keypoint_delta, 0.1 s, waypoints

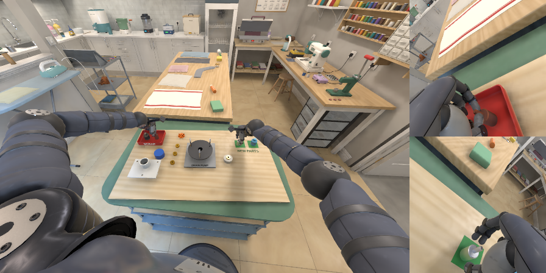R 208 597 552, 0 100 0, -1 0 100, 38, tips 15 20 125, 24 73 126, 6 73 125, -9 40 66, -21 39 59. L -308 594 602, 0 100 0, 18 0 -98, 0, tips 18 -35 106, 19 -54 108, 7 -45 62, -10 -43 56, -22 -41 51. Base. Head 22 46. Camera 651, 0 72 70, 100 0 0

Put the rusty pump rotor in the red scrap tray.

R499504500501500503500500494t500500500i500500500m500500500r500500500l499500499 L500500499501500496499500505t501495498i501505497m500500500r500500500l501501500 B500500500 E502499
